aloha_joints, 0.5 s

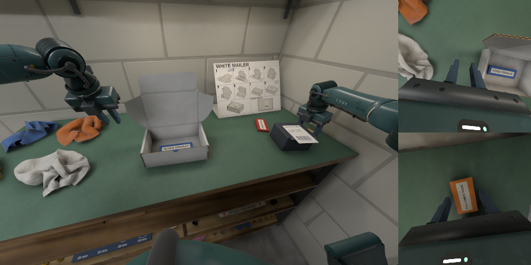R joints 94 61 -102 48 -97 81 -111, 513 -629 866, 4 -25 -97, -99 -17 1, 66. L joints 119 41 -108 94 -84 76 -130, 551 196 1004, 35 -2 -94, -3 -100 1, 26. Torso joints 303. Base. Camera 114 -17 1245, 78 -16 -61, -20 -98 0
[2.071, 0.708, -1.887, 1.635, -1.462, 1.333, -2.269, 0.23, 1.648, 1.060, -1.772, 0.842, -1.699, 1.407, -1.940, 0.60, 0.303, 0.000, 0.000, 0.000]

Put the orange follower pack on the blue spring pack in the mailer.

[2.071, 0.708, -1.887, 1.635, -1.462, 1.333, -2.269, 0.23, 1.635, 1.068, -1.771, 0.857, -1.699, 1.386, -1.928, 0.32, 0.303, 0.000, 0.000, 0.000]
